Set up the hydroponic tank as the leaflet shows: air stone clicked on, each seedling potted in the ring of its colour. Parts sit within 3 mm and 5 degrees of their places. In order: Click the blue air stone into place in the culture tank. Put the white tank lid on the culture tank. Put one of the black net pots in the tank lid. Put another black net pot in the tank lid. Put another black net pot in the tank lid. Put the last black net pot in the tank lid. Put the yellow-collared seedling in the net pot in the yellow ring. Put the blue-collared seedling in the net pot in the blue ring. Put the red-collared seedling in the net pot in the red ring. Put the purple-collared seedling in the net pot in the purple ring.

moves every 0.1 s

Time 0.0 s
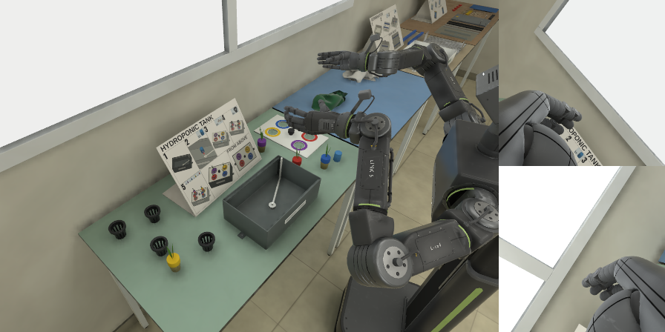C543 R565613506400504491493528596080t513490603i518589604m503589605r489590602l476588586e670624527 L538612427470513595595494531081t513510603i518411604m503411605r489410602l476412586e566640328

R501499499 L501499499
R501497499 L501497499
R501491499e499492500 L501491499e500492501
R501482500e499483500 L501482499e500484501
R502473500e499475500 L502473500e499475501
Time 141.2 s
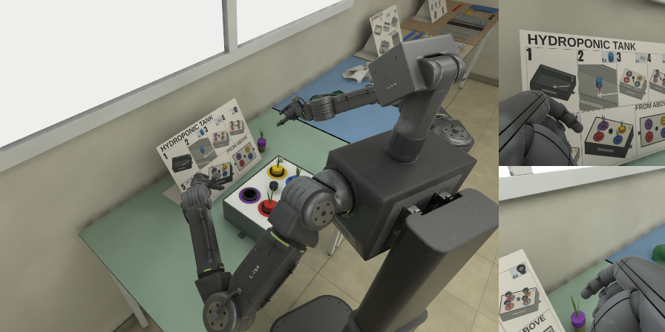C543 R530662489430570515521501598041t513502605i512576606m505536562r491534556l482533550e628628478 L471686428551564557574500433041t513498605i512424606m505464562r492466555l482467550e490680319

R509536562500510499500
R509546556501506499500e504523498
R508555549e503526497
R507562542e499529496
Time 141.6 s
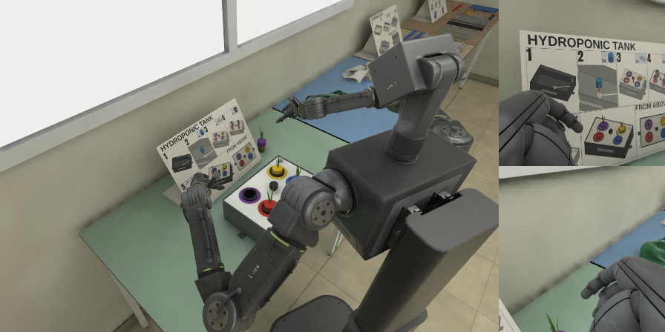C543 R532674508433571521530500595041t513502605i512576606m505536562r491534556l482533550e630634477 L472686428551564557574500433041t513498605i512424606m505464562r492466555l482467550e490680319

R504566536e494532495
R500567532e487533494
R496564527e480531493
R492558523
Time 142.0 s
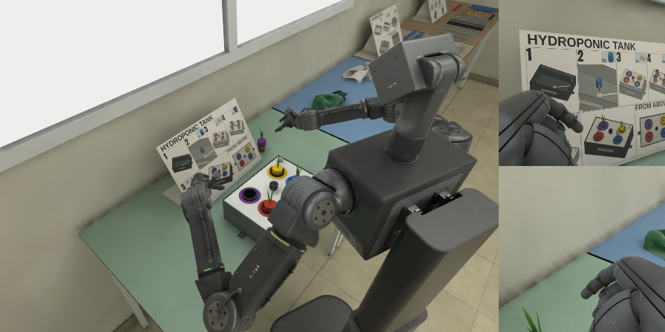C543 R533695520433571521530500595041t513502605i512576606m505536562r491534556l482533550e626644476 L472686428551564557574500433041t513498605i512424606m505464562r492466555l482467550e490680319

R489548517
R487537511
R489526506
hold
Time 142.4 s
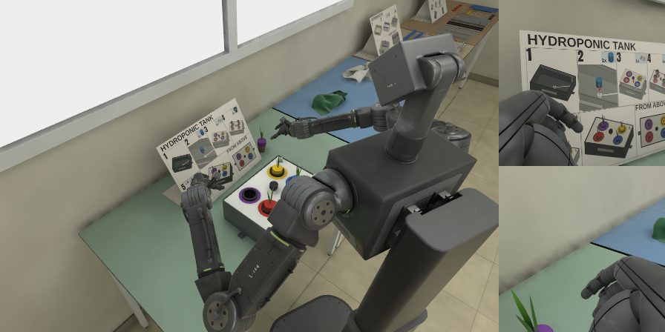C543 R529708526433571521530500595041t513502605i512576606m505536562r491534556l482533550e619651473 L471686428551564557574500433041t513498605i512424606m505464562r492466555l482467550e490680319

hold
hold
hold
hold
hold
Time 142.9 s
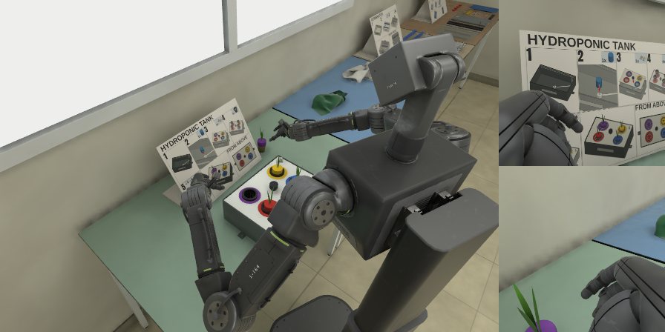C543 R528710526433571521530500595041t513502605i512576606m505536562r491534556l482533550e617652473 L471686428551564557574500433041t513498605i512424606m505464562r492466555l482467550e490680319

hold
R500500499
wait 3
R496505501
R490511503
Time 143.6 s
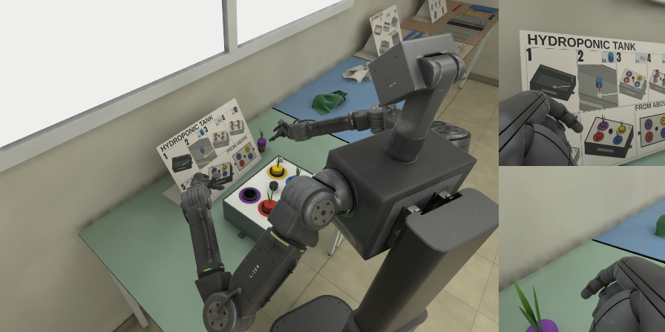C543 R528710526433571521530500595041t513502605i512576606m505536562r491534556l482533550e617653473 L472686428551564557574500433041t513498605i512424606m505464562r492466555l482467550e490680319

R483518504
R480521506
R480521505
R482519504
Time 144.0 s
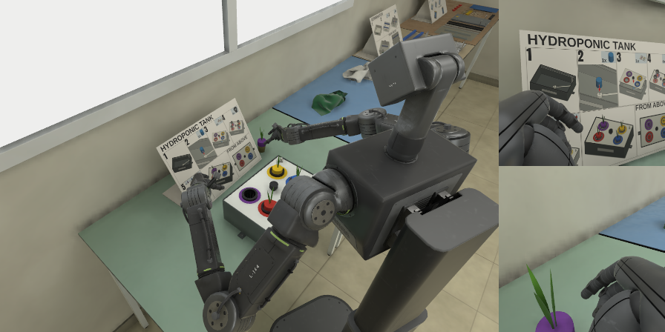C543 R521717528433571521530500595041t513502605i512576606m505536562r491534556l482533550e608657469 L471686428551564557574500433041t513498605i512424606m505464562r492466555l482467550e490680319

R486515503
R490512502
R494507502
hold
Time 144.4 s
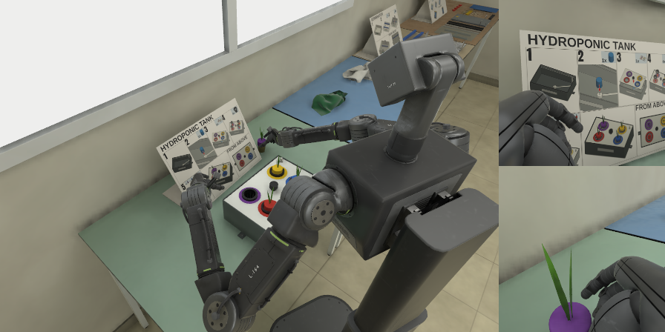C543 R517721529433571521530500595041t513502605i512576606m505536562r491534556l482533550e600660465 L471686428551564557574500433041t513498605i512424606m505464562r492466555l482467550e490680319

R500500500500500500500
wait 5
R502499499
hold
hold
hold
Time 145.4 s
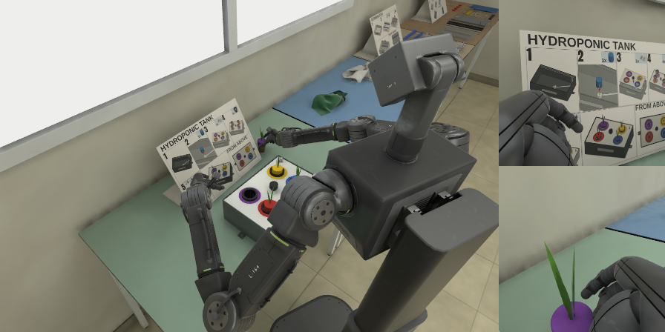C543 R517721529433571521530500595041t513502605i512576606m505536562r491534556l482533550e600660464 L471686428551564557574500433041t513498605i512424606m505464562r492466555l482467550e490680319

Rt500505500i500497500
Rt500511500i500491500
Rt500511500i500491500
Rt500510500i500491500
Rt500509500i500490500
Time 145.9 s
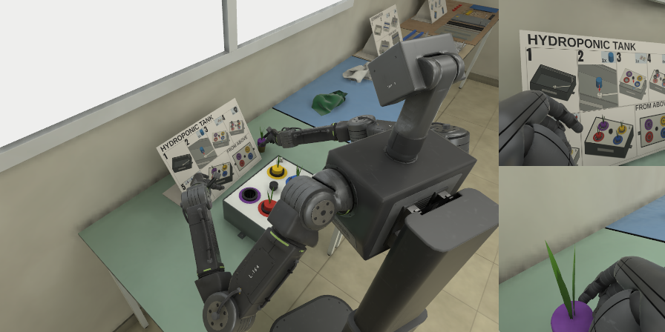C543 R517721529433571521530500595025t513514605i512566606m505536562r491534556l482533550e600660464 L471686428551564557574500433041t513498605i512424606m505464562r492466555l482467550e490680319

Rt500501499i501496499r500500499
Rt500506499i501492498m500500498r500500498l501500498
Rt501512498i502488497m500500497r500500497
Rt501513498l501500498
